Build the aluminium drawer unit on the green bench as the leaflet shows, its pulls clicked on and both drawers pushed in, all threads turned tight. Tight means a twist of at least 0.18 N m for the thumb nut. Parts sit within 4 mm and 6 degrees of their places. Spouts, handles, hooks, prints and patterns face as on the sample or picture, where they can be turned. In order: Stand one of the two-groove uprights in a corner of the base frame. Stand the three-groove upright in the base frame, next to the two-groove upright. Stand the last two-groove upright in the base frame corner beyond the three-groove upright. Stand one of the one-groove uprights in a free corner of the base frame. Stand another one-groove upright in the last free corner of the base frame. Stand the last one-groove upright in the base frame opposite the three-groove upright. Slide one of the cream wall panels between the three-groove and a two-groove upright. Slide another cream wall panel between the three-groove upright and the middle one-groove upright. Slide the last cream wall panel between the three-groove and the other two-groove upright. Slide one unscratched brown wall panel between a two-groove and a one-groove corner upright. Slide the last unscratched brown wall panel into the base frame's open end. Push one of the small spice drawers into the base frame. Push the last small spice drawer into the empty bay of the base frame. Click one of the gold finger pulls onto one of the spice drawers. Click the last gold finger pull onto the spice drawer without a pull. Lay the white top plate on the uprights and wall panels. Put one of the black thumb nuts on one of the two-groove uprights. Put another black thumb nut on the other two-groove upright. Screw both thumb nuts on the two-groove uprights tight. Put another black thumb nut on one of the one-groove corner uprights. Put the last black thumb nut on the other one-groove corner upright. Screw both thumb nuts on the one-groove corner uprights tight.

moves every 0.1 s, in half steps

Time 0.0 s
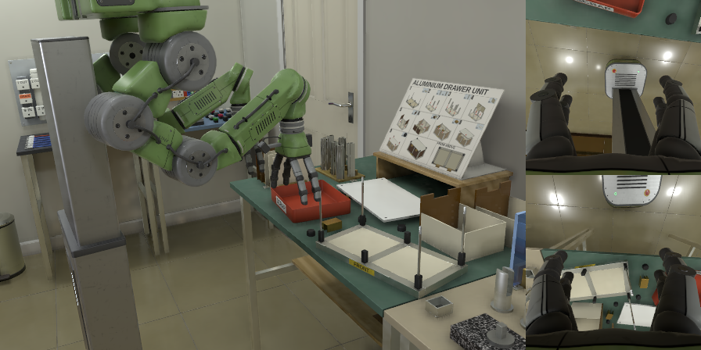C517 R517602538500600500453500588126t518426647i518574647m482574647r482426647e460567494 L483602603500600500548500412126t518574647i518426647m482426647r482574647e414567581

R499500498 L499500498
R497494499 L497494499
R497480499e500480500 L497478499e500480500
R497462499e500464500 L498462501e500464500
R499452498e500456500 L499454498e500456500
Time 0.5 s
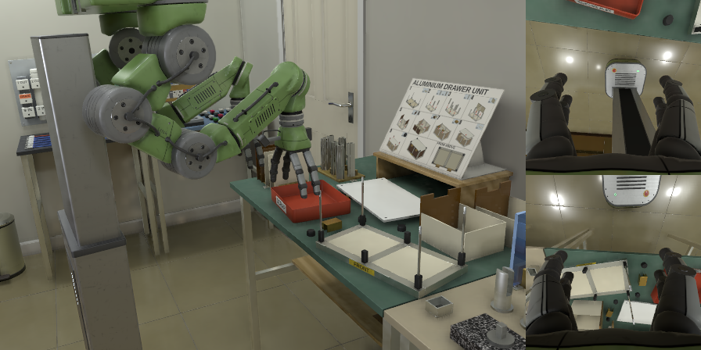C517 R517598538500600500453500588126t518426647i518574647m482574647r482426647e460563494 L483598603500600500548500412126t518574647i518426647m482426647r482574647e414563581

R499458498e500458500 L499458498e500458500
R500470500e500470500 L499470498e500470500
Re500486500 Le500486500
hold
hold
hold
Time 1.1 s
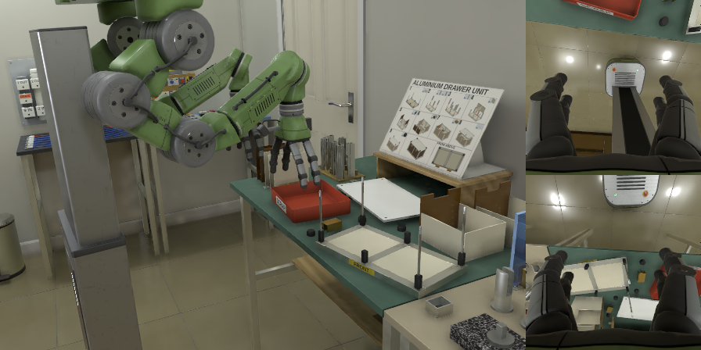C517 R517592538500600500453500588126t518426647i518574647m482574647r482426647e461557494 L483592603500600500547500412126t518574647i518426647m482426647r482574647e414556581

R509498506 L510498508500498500500
R524500515500502500500 L523498520500496500500
R552502530501504497500 L544498540500490500500
R577504542499506496500 L560500561500486500500
R600506551501508494500 L572502584502480499500
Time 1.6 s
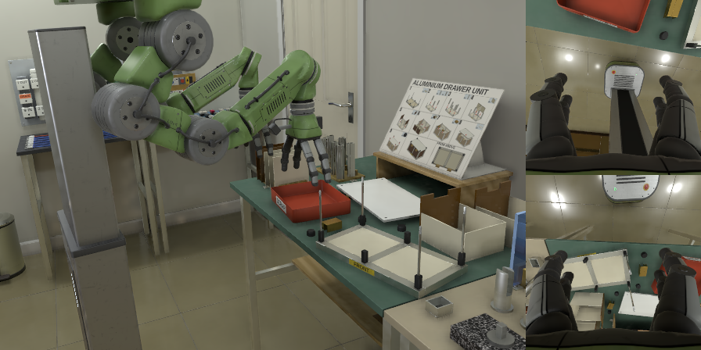C517 R526592544501600500455501589126t518426647i518574647m482574647r482426647e469557501 L491592610499600499553500415126t518574647i518426647m482426647r482574647e424556585

R615508553500508493500t500503500i500498500m500498500r500502500e590502562 L569502603502474499500t500497500i500503500m500503500r500497500e550502527
R624508544502512492500t500508500i500492500m500492500r500508500e589494556 L555502617501470497500t500492500i500509500m500509500r500491500
R625508531502516489500t500512500i500488500m500488500r500512500 L533500625500468500500t500488500i500512500m500512500r500488500
R624514508503518486500t500510500i500489500m500489500r500511500e548504525 L507498628502466499500t500490500i500511500m500511500r500489500e544486562
R623514489503522483500t500508500i500489500m500489500r500510500e533496509 L484498627503462498500t500492500i500511500m500511500r500489500e525482558
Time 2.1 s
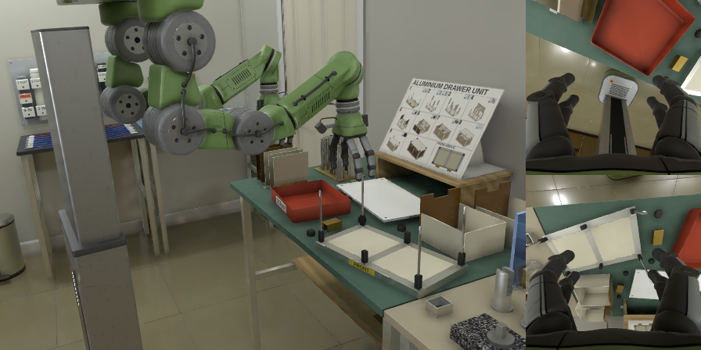C517 R558595553507600499465503594107t518438647i518562647m482562647r482438647e491556514 L503593640499600499573500432108t518562647i518438647m482438647r482562647e442552600

R619518468505524482500t500505500i500489500m500489500r500511500 L458500620503462498500t500494500i500511500m500511500r500489500
R611518454505526482500t500505500i500489500m500489500r500511500 L435502611502460499500t500495500i500511500m500511500r500489500
R596518452503522483500t500506500i500489500m500489500r500511500 L415504599502460499500t500494500i500511500m500511500r500489500
R574514460503518486500t500507500i500489500m500489500r500511500 L400504587502460499500t500493500i500511500m500511500r500489500
R544508473503512491500t500508500i500489500m500489500r500511500 L386502567503460501500t500492500i500511500m500511500r500489500
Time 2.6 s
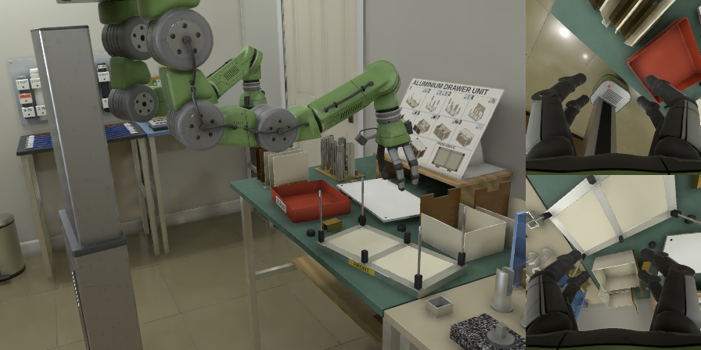C517 R585600544519598499485504599081t518448647i518545647m482545647r482454647e504556514 L487593668501600499592499461081t518552647i518455647m482455647r482545647e439551611

R522504485503506493500t500508500i500489500m500489500r500511500 L379502550503460501500t500491500i500512500m500512500r500488500
R507500493t500509500i500488500m500488500r500512500 L380502530501464502500t500491500i500512500m500512500r500488500
Rt500509500i500488500m500488500r500512500 L389502515501470502500t500491500i500510500m500510500r500490500
Rt500509500i500494500m500494500r500506500 L415500502501476502500t500491500i500505500m500505500r500495500
Rt500512499i500495499m500495499r500505499e505530504 L443500495501484502500t500488500i500503500m500503500r500496500
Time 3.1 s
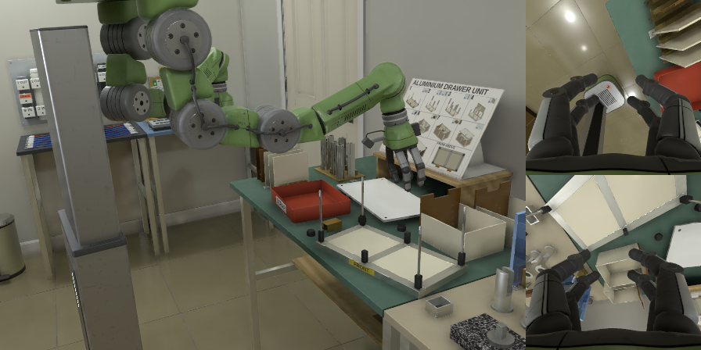C517 R588600542522598500488503599051t518462647i518529647m482529647r482470647e505557513 L459594676501600500600499490052t518538647i518470647m482470647r482530647e427553609

Ri500498499m500498499r500502499e505530504 L472500495t500496499i500507498m500507498r500493498
Rt500508498i500484496m500484496r500516496 L491500497498498501500t500486496i500524492m500524492r500476492
R499500498t500501500i500499500m500499500r500501500 Lt500496500i500499500m500499500r500501500
Rt500503500i500497500m500497500r500503500 Lt500490498i500508498m500508498r500492498
Rt500502501i500506502m500506502r500494502 L499498498t500503501i500488503m500488503r500512503
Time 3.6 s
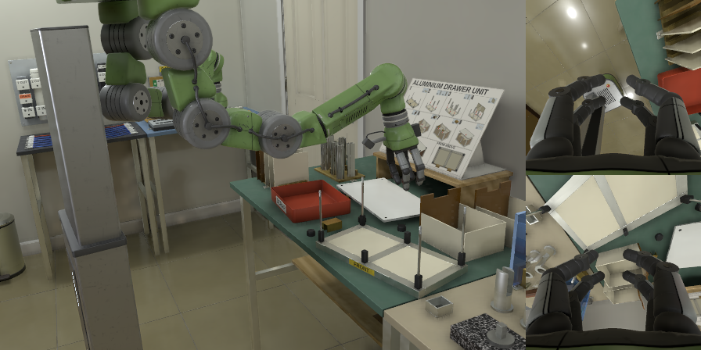C517 R588601542522598500488503599035t518472646i518523646m482523646r482477646e506560513 L455594676500600500600500494029t518525645i518480645m482480645r482520645e426553608

Ri500504501m500504501 Lt500503501i500492502m500492502
R498496497 Lr500509502
R497496495 Lt500502501
hold
hold
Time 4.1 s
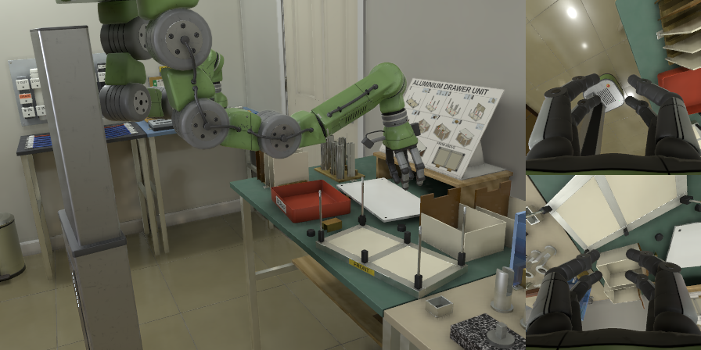C517 R588600542522598500488503599036t518474647i518526647m482526647r482474647e506560513 L455594676500600500600500494040t518528647i518472647m482472647r482527646e426553608

hold
B501501501
B504506504
B509515510
B514524516
B519532521
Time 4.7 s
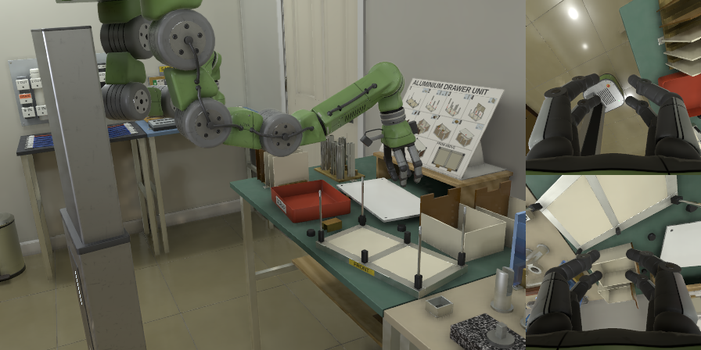C517 R588601548522598501486502599036t518474647i518526647m482526647r482474647e507560521 L453593679500600501600500495040t518528647i518472647m482472647r482527646e424553614

B523539526
B527545530
B530551534
B532556537
B534559540
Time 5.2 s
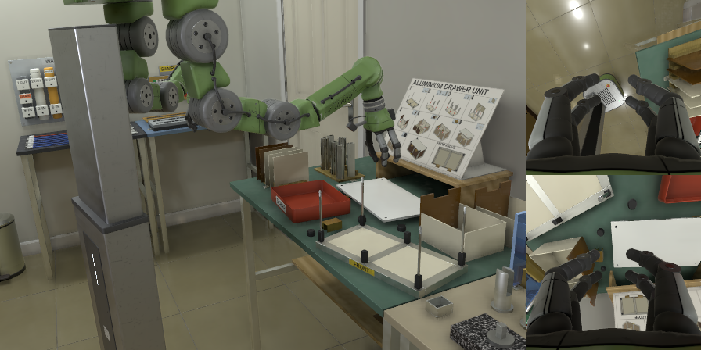C517 R585601598521598503474503597036t518474647i518526647m482526647r482474647e507560559 L435594713500600500600500507040t518528647i518472647m482472647r482527646e415553642

B535561542
B536563542
B536563542
B536561541
B534559540
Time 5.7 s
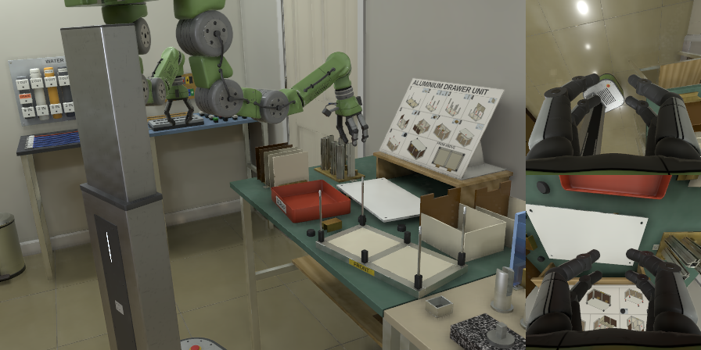C517 R572601660521598506460503592036t518474647i518526647m482526647r482474647e501560609 L407594751500600500598500522040t518528647i518472647m482472647r482527646e398553677

B532555537
B529550534
B526544530
B522538525
B518531520
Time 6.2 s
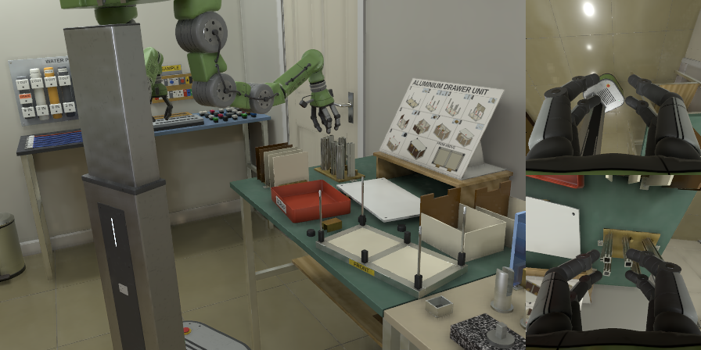C517 R555600706520598508450504586036t518474647i518526647m482526647r482474647e491560646 L381595777501600500594500533040t518528647i518472647m482472647r482527646e380553702

B514523515
B509514510
B504506505
hold
hold
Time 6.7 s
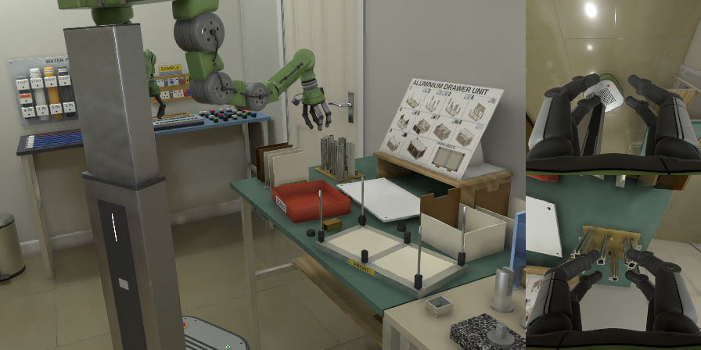C517 R550600718520598509447503585036t518474647i518526647m482526647r482474647e488560656 L373594783500600500593500537040t518528647i518472647m482472647r482527646e375553708

hold
hold
hold
hold
hold
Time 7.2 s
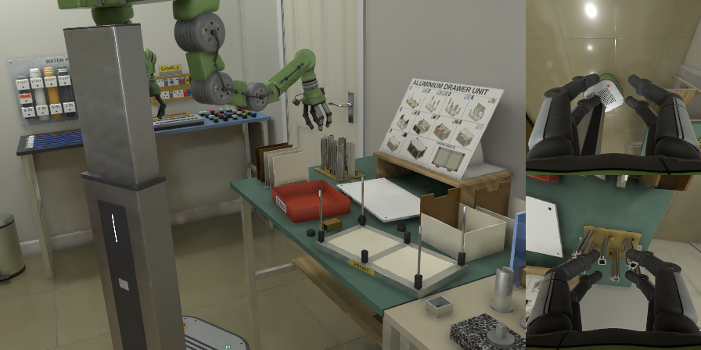C517 R550601718520598509447503585036t518474647i518526647m482526647r482474647e488560657 L373594783500600500593500536040t518528647i518472647m482472647r482527646e375553708

hold
hold
hold
R512502504502502499500
R526508514502504499500
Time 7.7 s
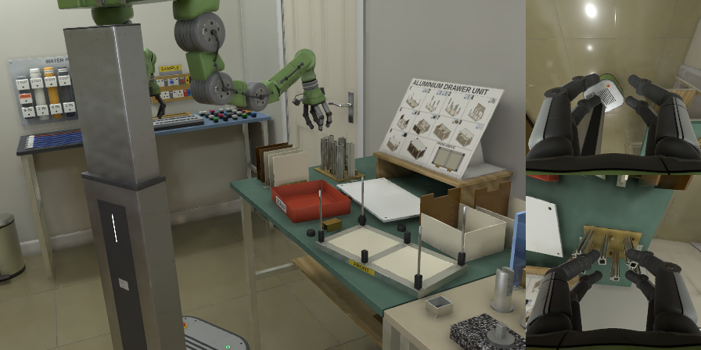C517 R551601718520598509447503585036t518474647i518526647m482526647r482474647e488560657 L373594782500600500593500536040t518528647i518472647m482472647r482527646e375553708

R551514529504508495500
R572520538506512494500
R590526548507516493500
R594528550509516492500
R581524542509514492500
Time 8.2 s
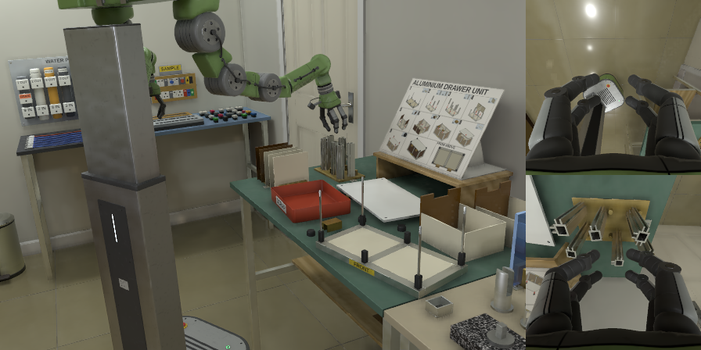C517 R570607729525596510457502590036t518474647i518526647m482526647r482474647e500553667 L373594783500600500593500536040t518528647i518472647m482472647r482527646e375553708

R559518530507510493500
R532510515
R513504505503502498500
hold
hold
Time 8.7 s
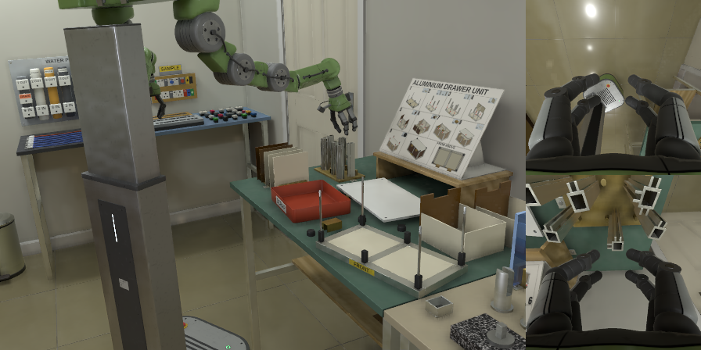C517 R579610733528595512461500592036t518474647i518526647m482526647r482474647e506547671 L373594783500600500593500536040t518528647i518472647m482472647r482527646e375553708

hold
hold
hold
hold
R498500497
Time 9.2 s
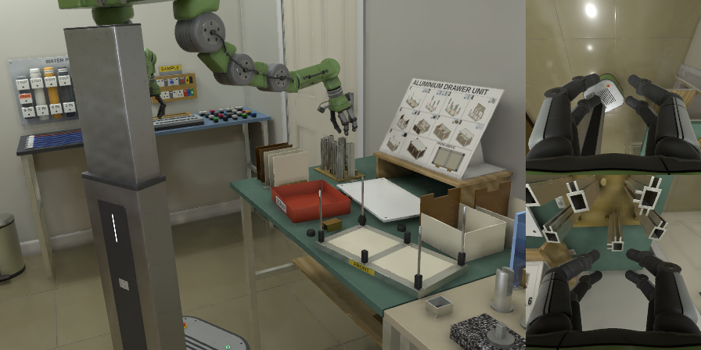C517 R579610733528595512461500592036t518474647i518526647m482526647r482474647e506547671 L373594783500600500593500536040t518528647i518472647m482472647r482527646e375553708

hold
hold
R499498498
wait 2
R499502498
R498506501500502500500
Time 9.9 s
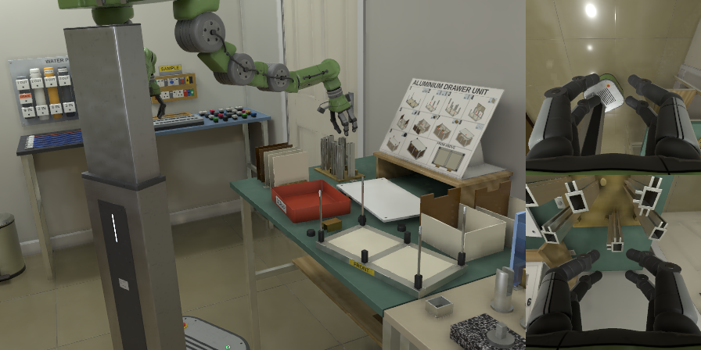C517 R579610733528595512461500592036t518474647i518526647m482526647r482474647e506547671 L373594783500600500593500536040t518528647i518472647m482472647r482527646e375553708

R499512503502504499500
R499518503
R500526500500502500500
R500524500
R499518498
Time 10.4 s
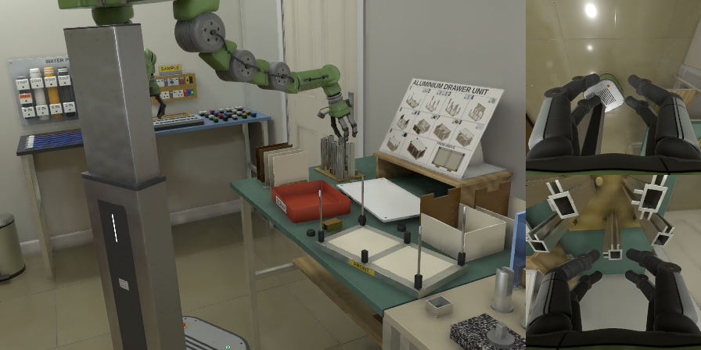C517 R579616735529595511463500593036t518474647i518526647m482526647r482474647e507546673 L373594783500600500593500536040t518528647i518472647m482472647r482527646e375553708

R498512497t500503500i500497500m500497500r500503500
R498506497t500505500i500495500m500495500r500506500
R498502497t500505500i500495500m500495500
R498500497t500505500i500495500m500495500r500506500
R498500497t500505500i500495500m500495500r500505500
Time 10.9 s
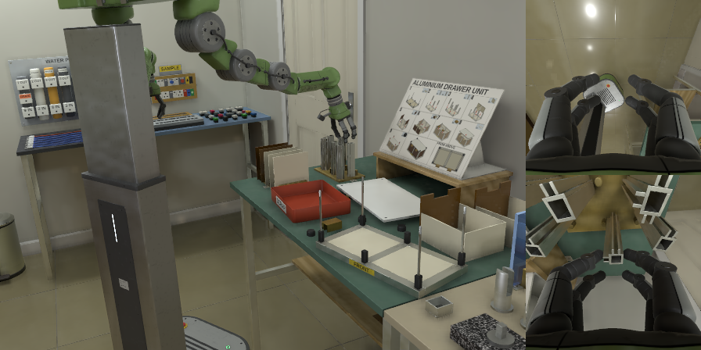C517 R579618735529595511463500593025t518480647i518521647m482520647r482481647e507546673 L373594782500600500593500536040t518528647i518472647m482472647r482527646e375553708

Rt500503499i500495498m500495498r500506498
R498496497t500514494i500478491m500479491r500521491
R498486497t500524488i500464481m500467482r500533481
R498474497t500525487i500464480m500471483r500529482
R498464497t500525488i500465482m500480489r500520488
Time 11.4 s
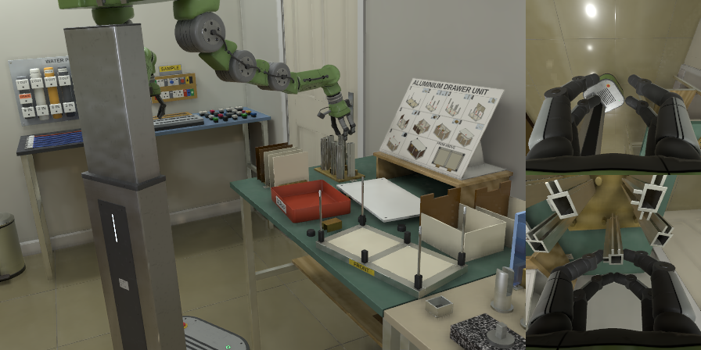C517 R579616735529595511463500593020t518482646i518518646m482506641r482495641e507546673 L373594783500600500593500536040t518528647i518472647m482472647r482527646e375553708

R498460497t500523490i500468484m500482491r500518491
R499464496t500521491i500469485m500484492r500517492
R498472497i500470486m500485492r500516492
R499476496t500519492i500472487m500486493r500514493
R499474491t500518493i500474489m500488495r500512494
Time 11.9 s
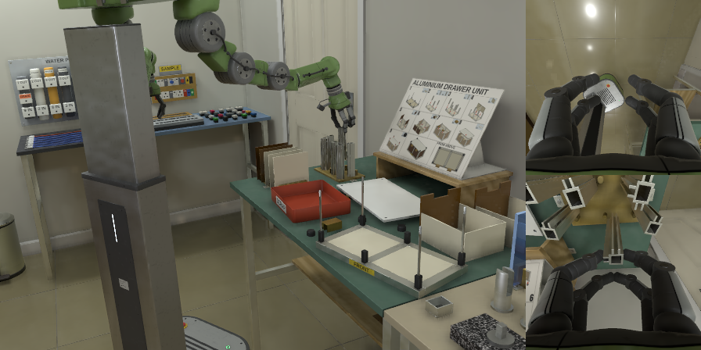C517 R579608734529595511463500593020t518482646i518518646m482506642r482495642e506546672 L373594783500600500593500536040t518528647i518472647m482472647r482527646e375553708

R499454484t500517493i500475489m500489495r500511494
R497428478t500516494i500476490m500490495r500510495
R496404466500498500500i500477491m500491496r500509496
R495396453t500515494i500478491m500492496r500508496
R496406433500496500500t500514495i500479492m500493497r500507497
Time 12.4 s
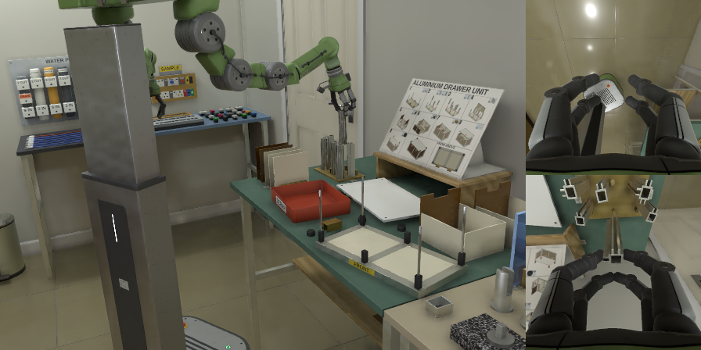C517 R579590728529595512462500593021t518482646i518519646m482506642r482495642e505545668 L373594783500600500593500536040t518528647i518472647m482472647r482527646e375553708

R495428414i500480492m500494497r500506497
R494458391498496501500t500513495i500481493m500494498
R494478374498494501500i500482494m500495498r500505498
R495490364498494501500t500512496i500483494m500496498r500504498
R494490362499494503500t500511496m500496498
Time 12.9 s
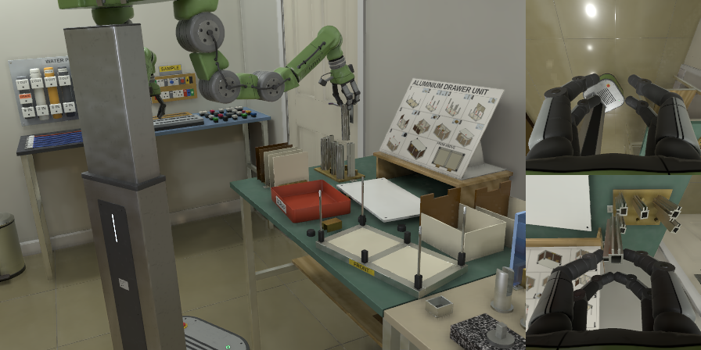C517 R577579700529595514458500591021t518482646i518519646m482507643r482494643e501551652 L373594782500600500593500536040t518528647i518472647m482472647r482527646e375553708

R493492360497494502500i500484495m500497499r500503499
R493492360497494502500t500510496i500485495m500498499r500502499
R492494363498494501500
R492492363498494501500t500509497i500486495m500499499r500501499
R493492360498492501500
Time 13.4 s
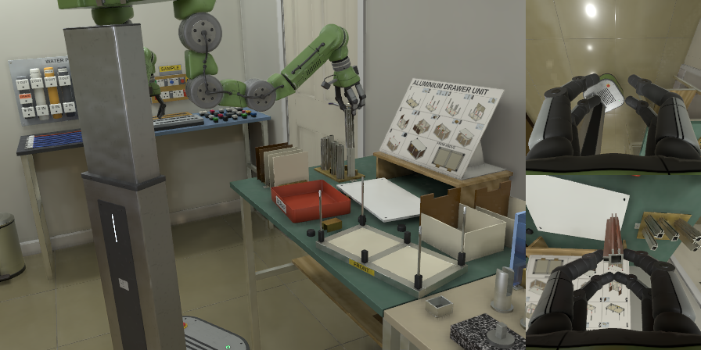C517 R575576662528595515453500588021t518482646i518519647m482507643r482494643e495556634 L373594782500600500593500536040t518528647i518472647m482472647r482527646e375553709

R493492360498492501500
R493494360498494501500
R494494362498494501500t500511496i500485494m500497499r500503499
R494494362498494501500
R491492361498494501500
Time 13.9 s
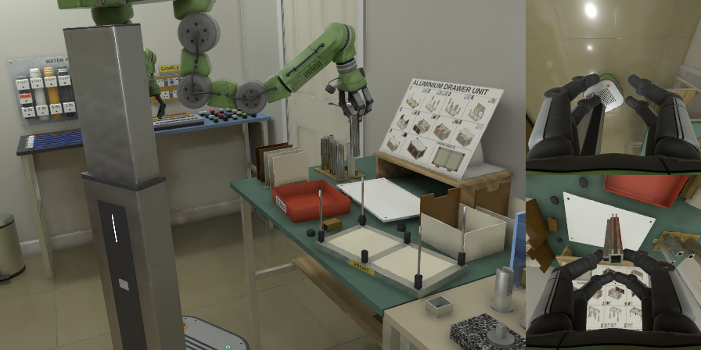C517 R573575627526595517447499585021t518481646i518519646m482507642r482494643e491554620 L373594782500600500593500536040t518528647i518472647m482472647r482527646e375553709

R491492361498494501500
R492492363497494499500
R493496367497494499500
R492498377497494499500
R493502401500496500500
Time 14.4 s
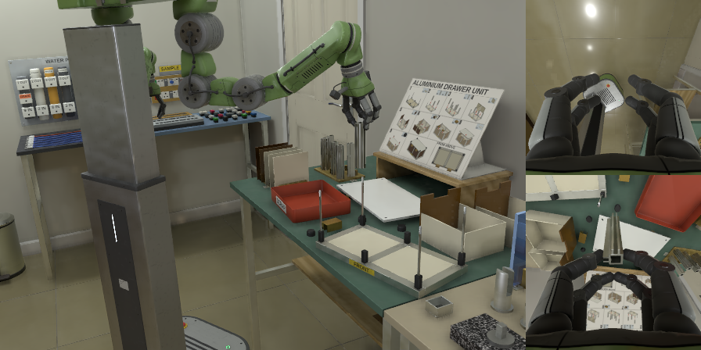C517 R572574594525595518442500582021t518481646i518519646m482507642r482494643e491550608 L373594782500600500593500536040t518528647i518472647m482472647r482527646e375553709

R494506427500498500500
R495506457
R497504481
R498500494
hold
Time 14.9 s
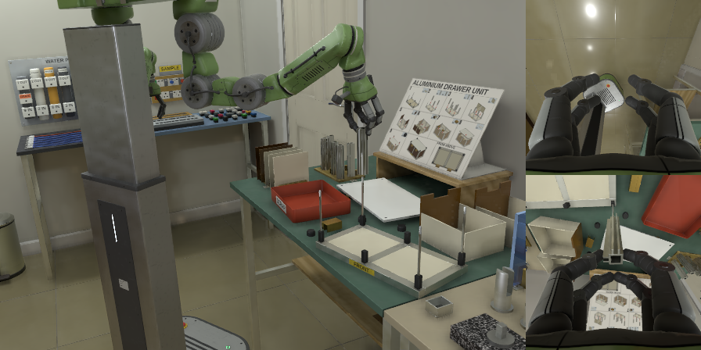C517 R571575586525595518442500581021t518481646i518519646m482507642r482494643e492549604 L374594782500600500593500536040t518528647i518472647m482472647r482527646e375553709

hold
hold
R496498498
hold
hold
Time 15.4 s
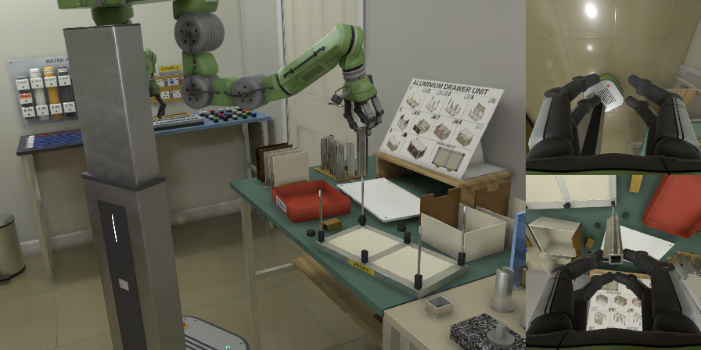C517 R571575586525595518442500581021t518481646i518519646m482507642r482494643e492549604 L374594782500600500593500536040t518528647i518472647m482472647r482527646e375553709

hold
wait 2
R497498499
hold
hold
R496500498
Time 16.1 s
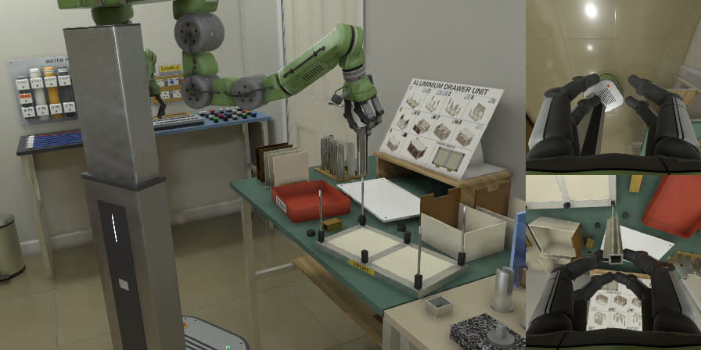C517 R571575586525595518442500581021t518481646i518519646m482507642r482494643e492549604 L374594782500600500593500536040t518528647i518472647m482472647r482527646e375553709

R497506495
R497514495
R498524497
R497532499500498500500
R497540499
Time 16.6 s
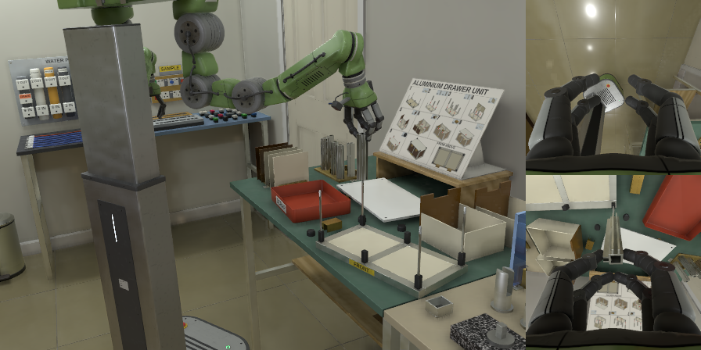C517 R571580586525595518442500581021t518481646i518519646m482507642r482494643e492552604 L374594782500600500593500536040t518528647i518472647m482472647r482527646e375553709

R497564499498498501500e484516508 Le500502500
R500586500e481524511
R499592503
R498584501497500499500
R497556499
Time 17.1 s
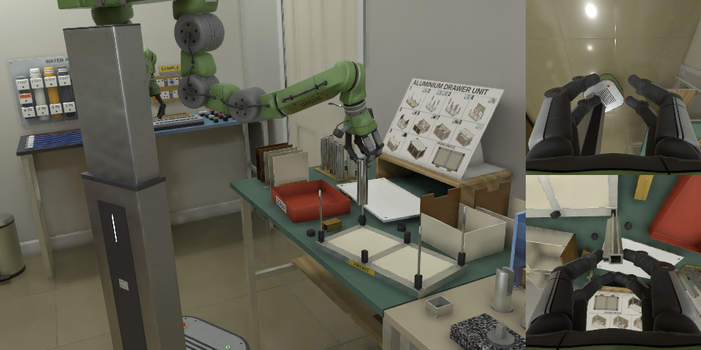C517 R571600586524595517441500581021t518481646i518519646m482507642r482494643e488559606 L374594782500600500593500536040t518528647i518472647m482472647r482527646e375554709

R497532499t500510496i500486495m500498499r500502499
hold
hold
hold
Rt500511496i500484495m500496499r500504499
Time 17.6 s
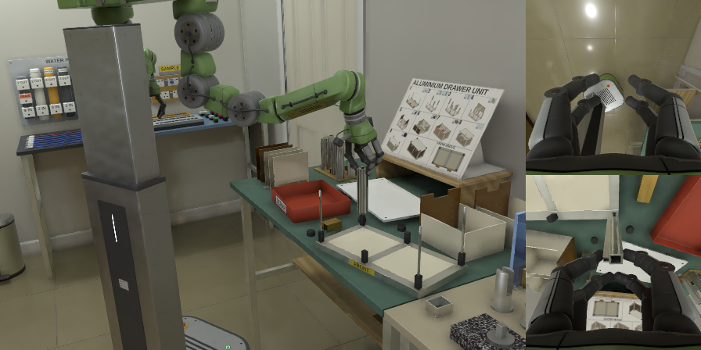C517 R571605586524596517441501581021t518481646i518519646m482507642r482494643e488561606 L374594782500600500593500536040t518528647i518472647m482472647r482527646e375554709

Rt500512496
R496502498i500484494r500504498
R496506498t500511496i500485494m500497499r500503498
R496510498t500509496i500486495m500499499r500501499
R499510498t500508497i500488496m500501500r500499500
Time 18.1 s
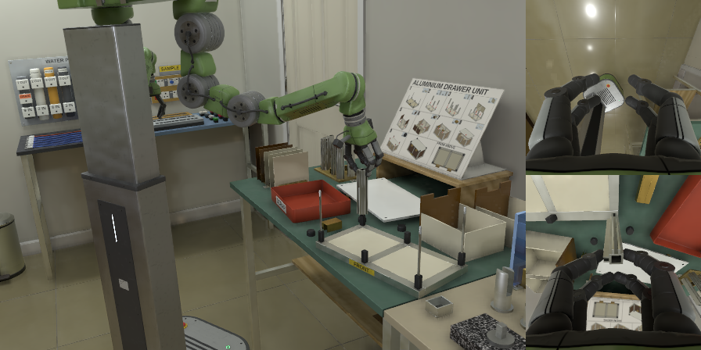C517 R571606586524596517441501581021t518482646i518519647m482507643r482494643e487561606 L374594782500600500593500536040t518528647i518472647m482472647r482527646e375554709

R500512500
R501512502t500510496i500486495m500498499r500502499
R498512501t500511496i500484494m500496498r500504498
R497512499t500512496i500483494m500495498r500505498
R496508498r500505498
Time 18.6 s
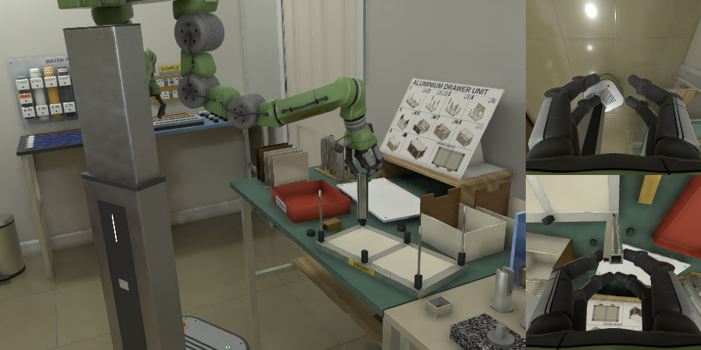C517 R572609586524596517441501581021t518482646i518519647m482507642r482494642e487563607 L374594782500600500593500536040t518528647i518472647m482472647r482527646e375554709

hold
Rt500511496i500484494m500497499r500504499
Rt500510496i500485494m500498499r500502499
Rt500509497i500486495m500499500r500501500
R499508498503500501500i500487496
R498516497m500499500r500501500
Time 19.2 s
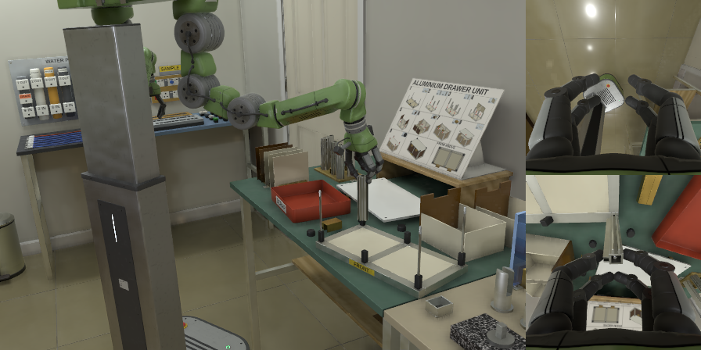C517 R571611586524595518441500581022t518482647i518519647m482508643r482494643e487563606 L374594782500600500593500536040t518528647i518472647m482472647r482527646e375554709

R498520497t500509497i500488496m500499500
R499516498t500508497m500501500r500500499
R497514499i500489496r500499500
R497510499500500500500t500507497m500501500
R497506499t500508497i500488496m500499500
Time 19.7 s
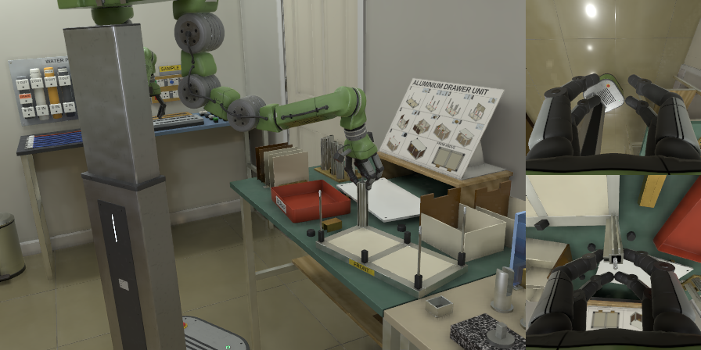C517 R571615586524595518441499581022t518481646i518519647m482509643r482493643e487565606 L374594782500600500593500536040t518528647i518472647m482472647r482527646e375554709

R499502498t500507498i500490497r500501500
Rt500502499i500497499
Rt500499500i500501500m500501500r500499500
R497498499t500499500i500502500m500502500r500498500
R497494499t500498500i500502500m500503500r500497500
R497482499t500498500i500502500m500504500r500497500
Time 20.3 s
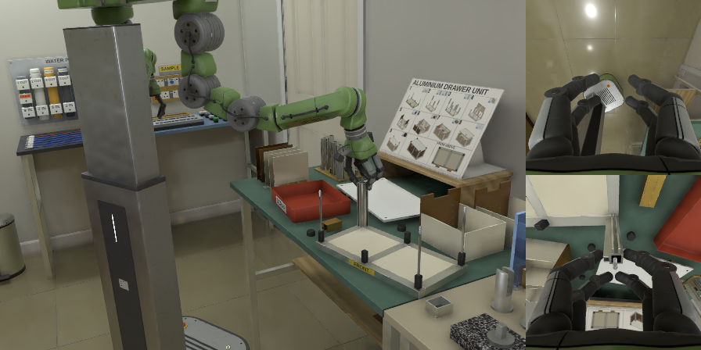C517 R571615586524595518441499581027t518479647i518522647m482510643r482491643e487565606 L374594782500600500593500536040t518528647i518472647m482472647r482527646e375554709

R498468501500498500500t500495500i500505500m500509501r500492501
R506454513497492499500t500494500i500505500m500512502r500486502
R513448530494482499500t500496500m500512503r500487503
R525452558491466497500r500490502
R533466584487452495500m500505501
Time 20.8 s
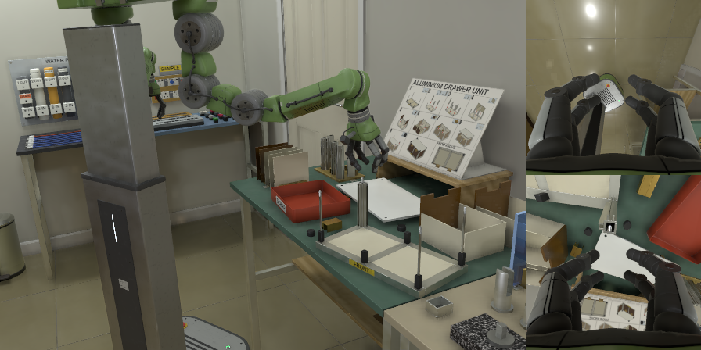C517 R575604595522596517428505569037t518473647i518527647m482524646r482476646e490560608 L373594782500600500593500536040t518528647i518472647m482472647r482527646e375554709

R537484608484440494500r500497501
R538500621482434495500
R534506629482432495500m500501500
R525506630482432495500
R516504631485432496500e524480549 Le500502500
